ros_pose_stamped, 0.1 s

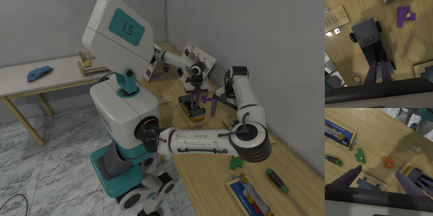R 400 -299 934, 0 0 -100, 0 100 0, 128. L 457 -54 848, 0 0 -100, 84 -54 0, 15. Base. Camera -156 -571 1506, 44 62 -65, 79 -61 -5
right_pose: {position: {x: 0.3996, y: -0.2992, z: 0.9337}, orientation: {x: 0.000, y: -1.000, z: 0.000, w: 0.000}}
right_gripper: {position: 0.1280}
left_pose: {position: {x: 0.4572, y: -0.0543, z: 0.8483}, orientation: {x: 0.878, y: 0.479, z: 0.000, w: 0.001}}
left_gripper: {position: 0.0149}
base: {forward: 0.0000, left: 0.0000, turn_left: 0.000}

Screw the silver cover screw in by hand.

right_pose: {position: {x: 0.3994, y: -0.2989, z: 0.9339}, orientation: {x: 0.000, y: -1.000, z: 0.000, w: 0.000}}
left_pose: {position: {x: 0.4571, y: -0.0542, z: 0.8485}, orientation: {x: 0.848, y: 0.530, z: 0.000, w: 0.001}}
left_gripper: {position: 0.0000}
base: {forward: 0.0002, left: 0.0001, turn_left: 0.000}
